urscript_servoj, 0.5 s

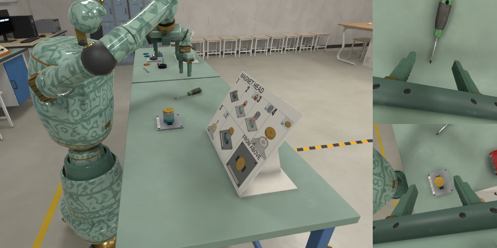R joints 127 23 -77 80 -85 108 109, 491 -8 341, -15 52 -84, 97 25 -1, 70. L joints 130 66 -107 103 141 -116 121, 495 371 147, -1 1 -100, 71 -70 -1, 70. Torso joints 211. Base. Camera 739 -954 540, -16 86 -48, 99 17 -2
servoj([2.2155, 0.3970, -1.3460, 1.3941, -1.4792, 1.8826, 1.9065]) # right
rq_move(93) # right
servoj([2.2748, 1.1525, -1.8716, 1.8023, 2.4531, -2.0325, 2.1049]) # left
rq_move(93) # left
set_torso([0.211])
set_base([0.000, 0.000, 0.0000])

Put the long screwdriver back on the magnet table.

halt
